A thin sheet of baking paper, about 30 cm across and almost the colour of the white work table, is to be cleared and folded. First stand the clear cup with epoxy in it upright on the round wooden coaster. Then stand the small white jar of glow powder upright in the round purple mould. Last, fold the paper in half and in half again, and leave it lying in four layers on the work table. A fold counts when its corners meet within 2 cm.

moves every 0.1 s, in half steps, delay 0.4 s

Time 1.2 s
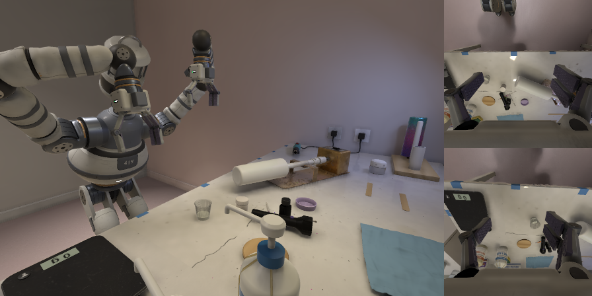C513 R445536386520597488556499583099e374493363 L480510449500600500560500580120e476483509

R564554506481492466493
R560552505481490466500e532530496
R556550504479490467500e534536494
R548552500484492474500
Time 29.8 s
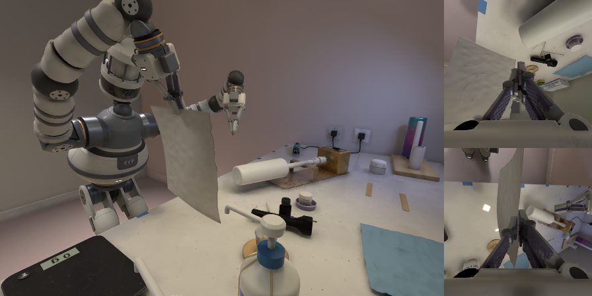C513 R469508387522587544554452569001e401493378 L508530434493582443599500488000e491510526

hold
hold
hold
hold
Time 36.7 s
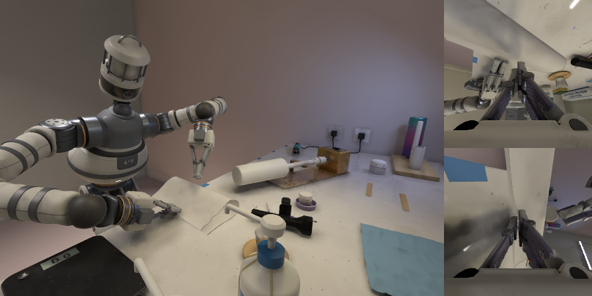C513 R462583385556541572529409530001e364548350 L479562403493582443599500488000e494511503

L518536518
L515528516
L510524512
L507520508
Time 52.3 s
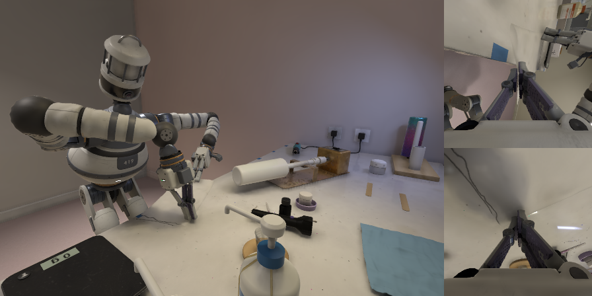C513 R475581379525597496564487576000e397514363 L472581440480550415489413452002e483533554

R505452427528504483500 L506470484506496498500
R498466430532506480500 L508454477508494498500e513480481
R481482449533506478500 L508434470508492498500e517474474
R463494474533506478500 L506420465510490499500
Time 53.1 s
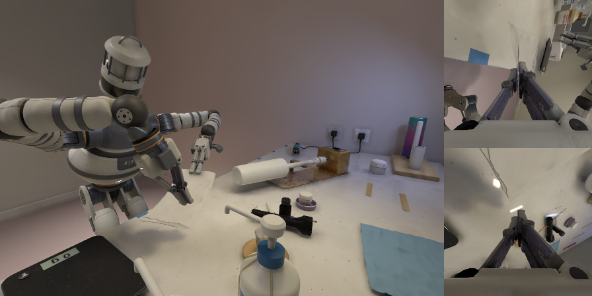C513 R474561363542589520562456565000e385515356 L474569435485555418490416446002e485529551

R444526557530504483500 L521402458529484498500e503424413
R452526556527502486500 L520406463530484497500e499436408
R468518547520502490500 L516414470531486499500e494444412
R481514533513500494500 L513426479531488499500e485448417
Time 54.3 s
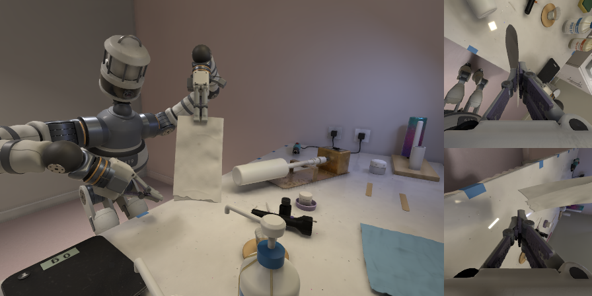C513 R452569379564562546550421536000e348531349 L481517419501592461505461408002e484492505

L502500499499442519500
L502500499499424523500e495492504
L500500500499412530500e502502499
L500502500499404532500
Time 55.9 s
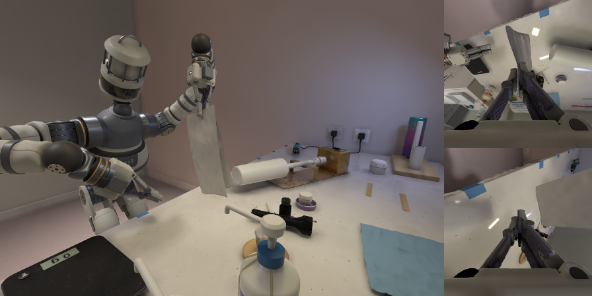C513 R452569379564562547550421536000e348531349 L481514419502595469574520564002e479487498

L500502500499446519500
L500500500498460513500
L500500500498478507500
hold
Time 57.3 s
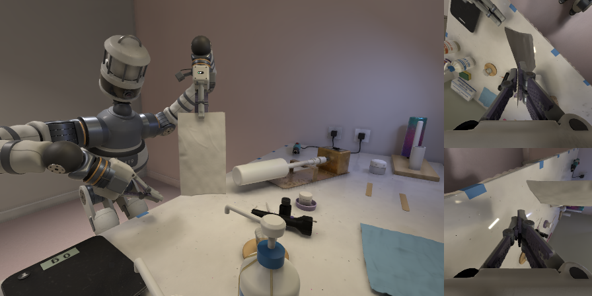C513 R452569379564562547550421536000e348531349 L481516418502595468495532595002e479487499

L502524460475498499500
L503534455470498499500
L502544451464500498500e530538522
L503552453460500498500
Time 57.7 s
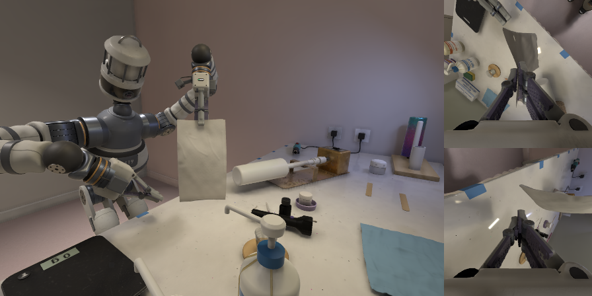C513 R452569379564562547550421536000e348531349 L482521413502592461495539592002e481490499

L504556457460500498500
L501558462460500500500
L502562466460502500500e525546520
L501566470458502498500e527556519
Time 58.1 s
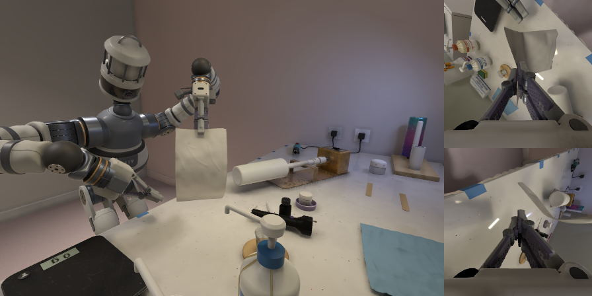C513 R452569379564562547550421536000e348531349 L482528404504583444495556583002e485495502

L501570475460500498500e529570514
L496572480462502499500e531596507
Re498500501 L495574483465502500500e531632507
L498572488468502499500e522656510
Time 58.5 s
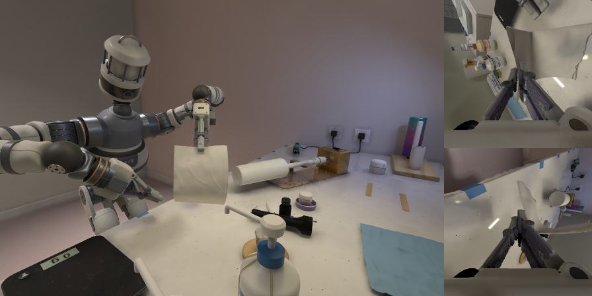C513 R452569379564562547550421536000e348531349 L483540395505565424496576564002e491503506

L502568491472500498500e508658512
L505550494479498498500e495624512
L503536497485498500500
L501516498
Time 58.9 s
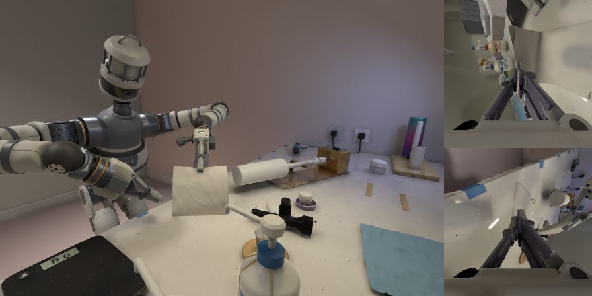C513 R452569379564562547550421536000e348531349 L483554391505543410498590543002e497522508

hold
hold
hold
hold
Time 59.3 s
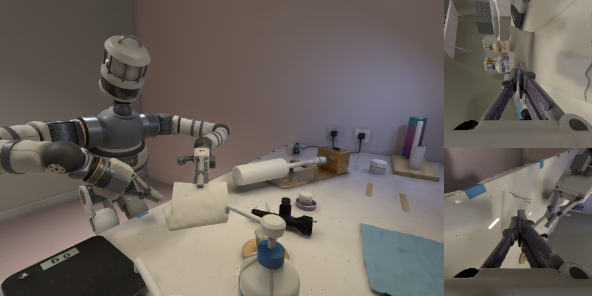C513 R452569379564562547550421536000e348530349 L483565389505529404498596529002e497546510

R503508497500496500500 L500500500498500501500
R507516494500490500500
R511532488500482500500
R516542485500478500500
R523542493500480500500
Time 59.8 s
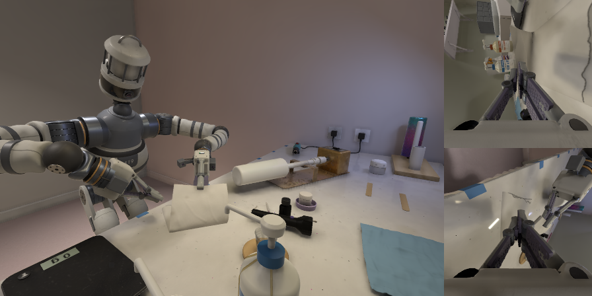C513 R452569379563562547550421536000e348531349 L483566389505528404498596528002e497548510

R529534506500486500500
R529524520500492500500
R529516527
R521514521
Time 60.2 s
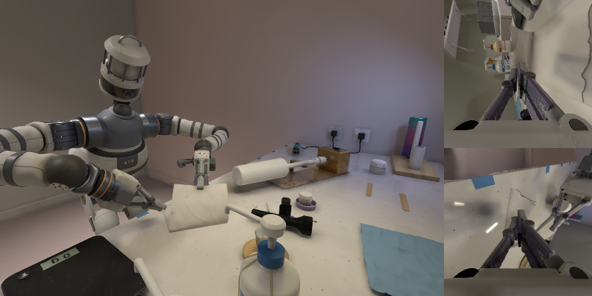C513 R455576376557561555545421542000e354533348 L483566389505527404498596527002e497548510

R512514511
R503514503
R501512502
R500508500
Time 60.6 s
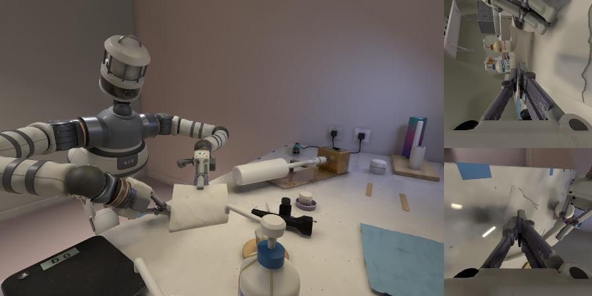C513 R461580380554561558543421544000e362536348 L483566389505527404498596527002e497548510

hold
hold
hold
R503504503498506501500e494506500
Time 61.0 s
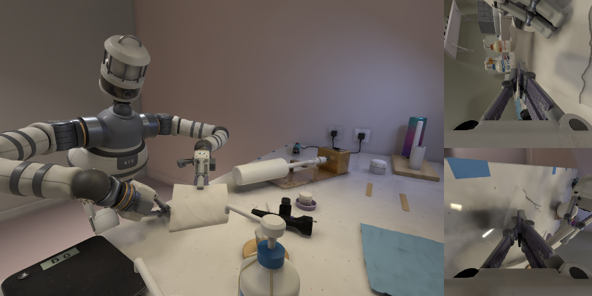C513 R462583381554561558543421544000e364536348 L483566389505527404498596527002e497548510

R505504509498512501500e494502500
R506504513500516500500
R508504514501520502500
R511504515501522502500
R513504517501522502500
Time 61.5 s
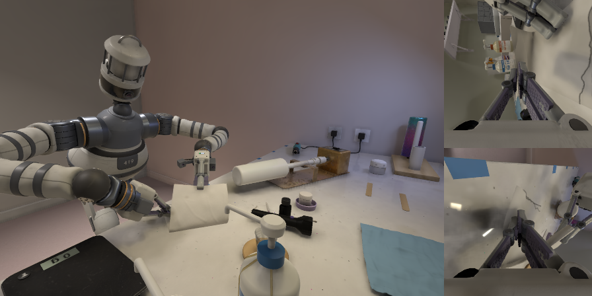C513 R462583382556561556544421543000e364537348 L483566389505527404498596527002e497548510

R513504517500522500500
R513504515500522500500
R510504514500520500500
R507504510501516502500
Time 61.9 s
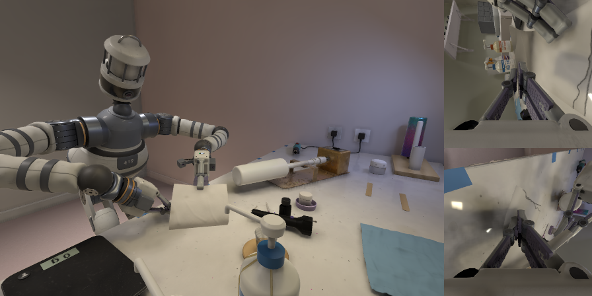C513 R464583384563562548549421537000e362535348 L483566389505527404498596527002e496548510

R504504507
hold
hold
hold
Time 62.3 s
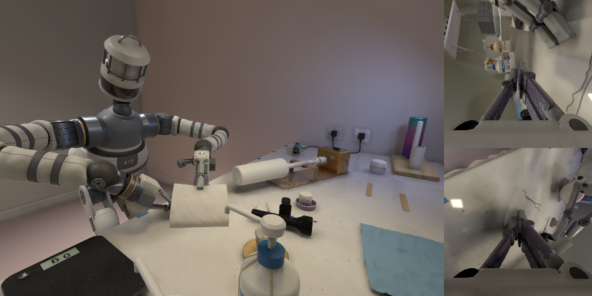C513 R467583387569561538554421529000e364529349 L483566389505527404498596527002e496548510

L499506511
L498512521e496522520
L494520535500498500500e490540536
L492528544e484548544
L492532548502498499500e482544549
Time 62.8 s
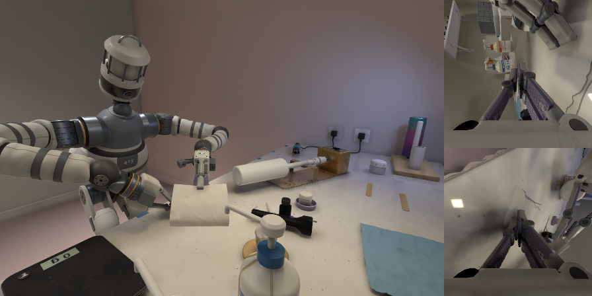C513 R467583387570561537555421528000e365527349 L483566389505527404498596527002e496548510

L495538545506498500500e484534543
L496540535513498500500e492518528
L497540524519500501500e497504511
L498536513517500501500
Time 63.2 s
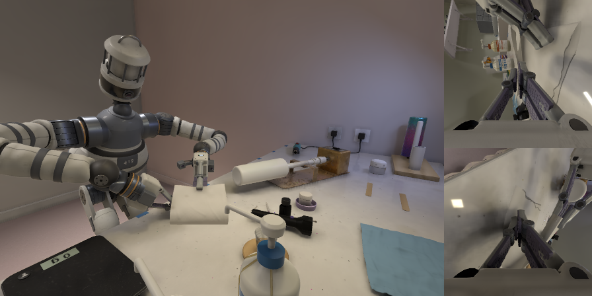C513 R467583388570561537555421528000e365527349 L481570397506528404498596527002e495554516

L500532506511500501500
L501530502
L500522500502500501500
L500512500502500499500
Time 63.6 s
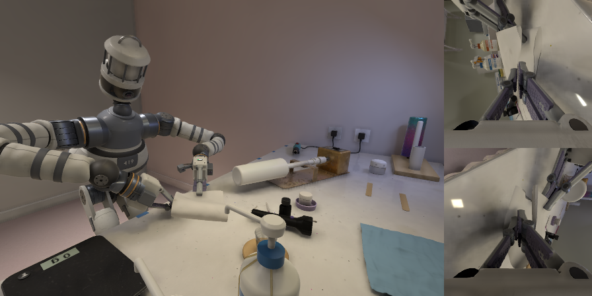C513 R467583388570561537555421528000e365527349 L480578403507536407497593536002e492559523

hold
hold
R493498498
R483490493
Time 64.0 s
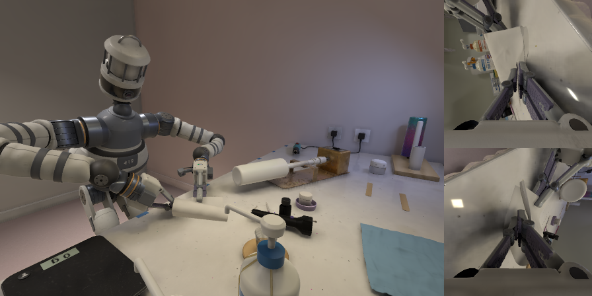C513 R467583388570561537555421528000e365527349 L480583404507539408497592539002e492560523

R466478483
R455468474500500500510
R456458473497504505508
R470452476494508514515
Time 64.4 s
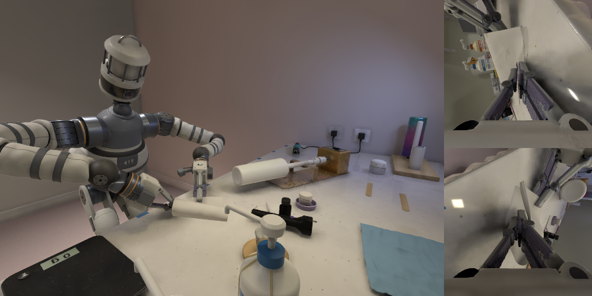C513 R466583387570562537555421528000e364527349 L480583404507539408497592539002e492560523

R488446481490512524500e500456506
R500446485488516529525
R511448486486520531500
R517452487484520530522
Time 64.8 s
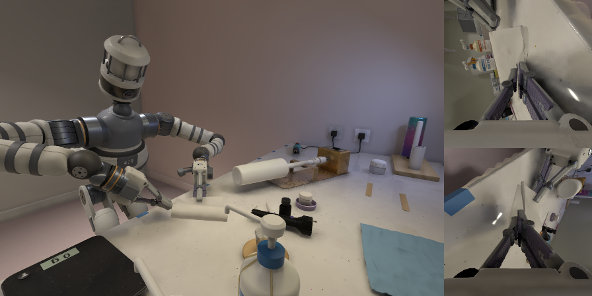C513 R458575382569563534557423528000e354526349 L480583404507539408497592539002e492560523

R522462489484520530500
R529474491485520532515
R535488491485520532500
R541498492484520530517
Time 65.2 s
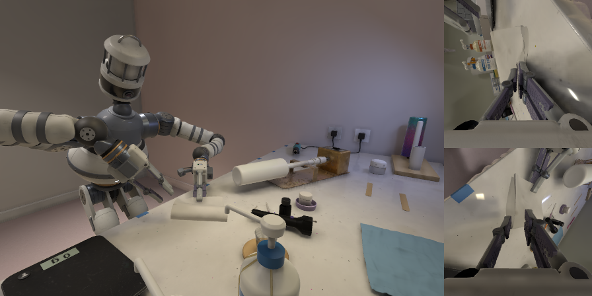C513 R458565379559578521574438526028e357515351 L480583404507539408497592539002e492560523

R546508494486520529500
R551514495486520529517
R553518495484520530500e607500557
R553518495483520528517
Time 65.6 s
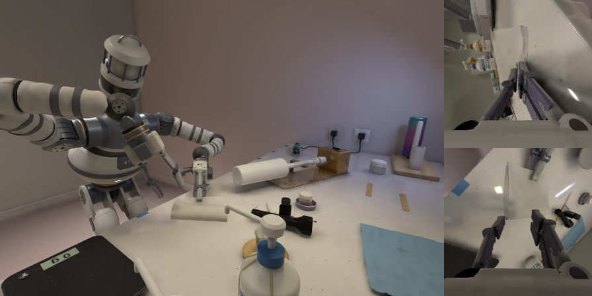C513 R464560377542591505589458520054e372503357 L480583404507539408497592539002e492560523

R551522495483518528500
R546526494485518527506
R536538493489512520500
R526550490492506509500
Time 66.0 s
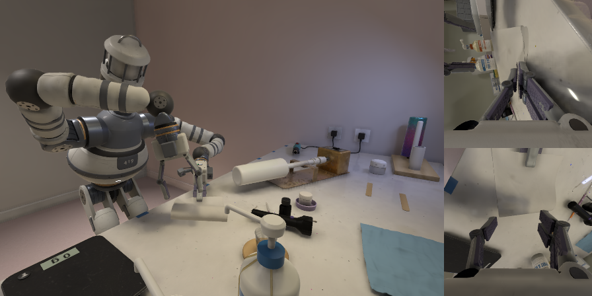C513 R474563376521597490597480510082e393499368 L480583404507539408497592539002e492560523

R514558485
R507556481498500501500
R502548479500500500500
R504538478
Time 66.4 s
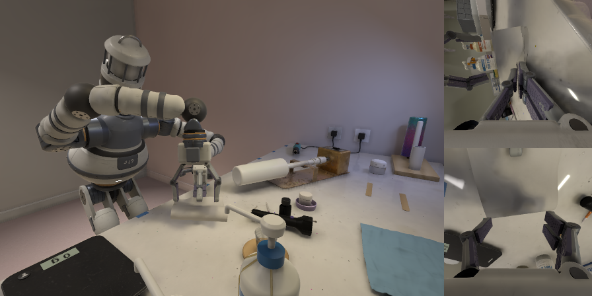C513 R482569376502598481600498501096e412505381 L480583404507539408497592539002e492560522

R502532480
R502526485
R501520489
R501518489
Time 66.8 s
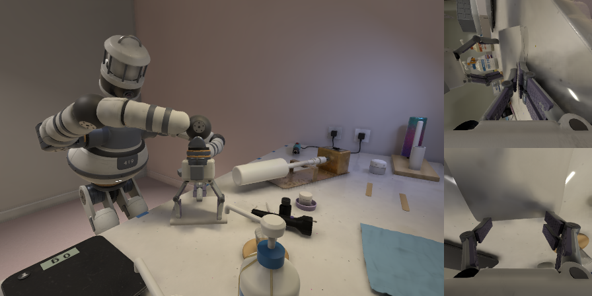C513 R484579372501598480600499500096e416512382 L480583404507539408497592539002e492560523

hold
hold
hold
hold
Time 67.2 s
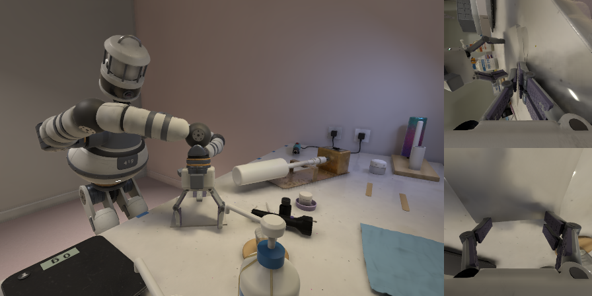C513 R484583370502598480600498500096e416514381 L480583404507539408497592539002e492560522

L501504502502500501510
L501500502502500501508
L501498502
L501496504
L500496515
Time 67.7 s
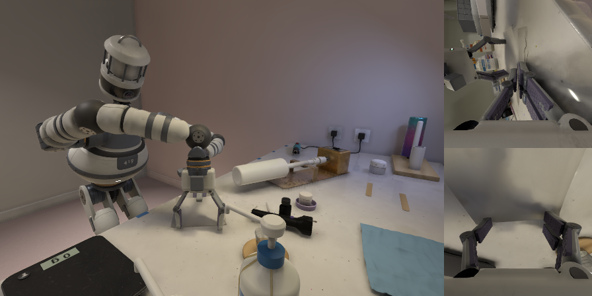C513 R484584370502598481600498500096e417515381 L480583404507539408497592539002e492560522

L499502525
L498496536
L497490545500500500515
R499508498 L497468551500500500500
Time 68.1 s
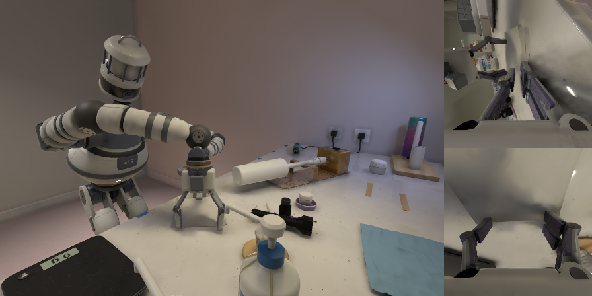C513 R484584369502598480600498500096e417515381 L480582404507540409497592540009e492559522

L497446553500500500527
L501432552
L503434545500500500524
L507448531
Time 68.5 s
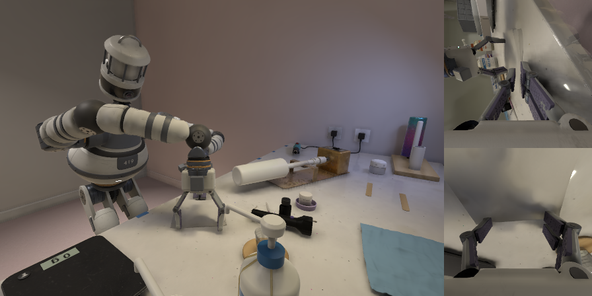C513 R484584369502598480600498500096e417515381 L480581412507540409497592540009e491557529

L509466516
L507482504
hold
hold
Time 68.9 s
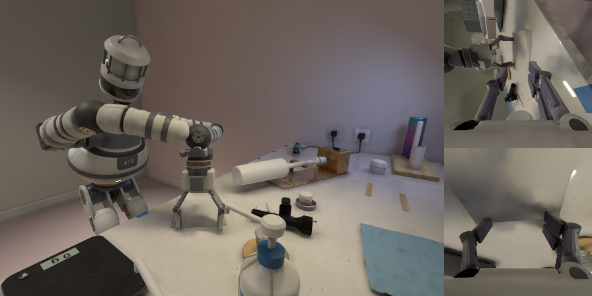C513 R484584369502598480600498500096e417515381 L480568423507540409497592540041e490548540

hold
hold
hold
L502502499
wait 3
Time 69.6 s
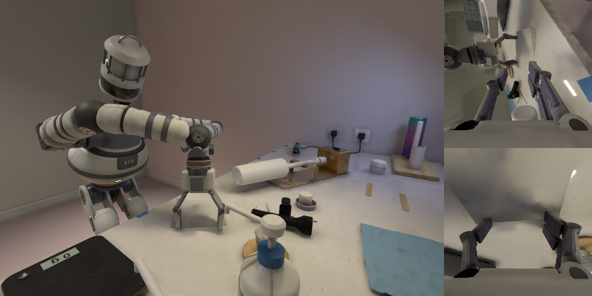C513 R484584369502598480600498500096e417515381 L481565424507540409497592540041e489544543

R499498498e498506494
R499486498e497498497
R499462498e494486500
R498438499499500498490 L500500500
R476436497505496496461
R455446495512490492460
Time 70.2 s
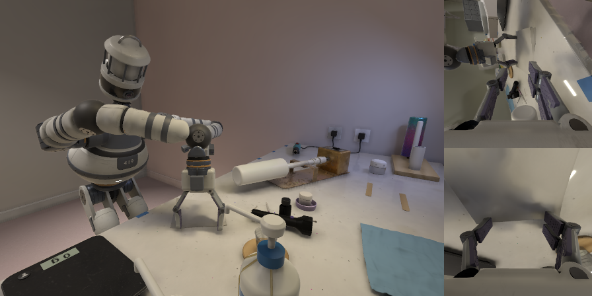C513 R484583369502598480600498500096e416515381 L481565424507540409497592540041e489544543

R433468493519484488460
R427490493521482487460
R447524497517488493460
R475552499508494498460
